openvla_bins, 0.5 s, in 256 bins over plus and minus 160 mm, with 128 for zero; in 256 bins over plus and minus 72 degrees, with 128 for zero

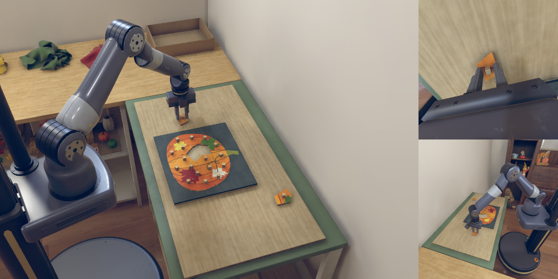R -112 -98 1709, 1 74 68, 96 -20 21, 27. Base. Camera 1915, 0 -74 -67

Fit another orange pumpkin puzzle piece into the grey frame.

128 128 128 128 128 128 0 128 128 128
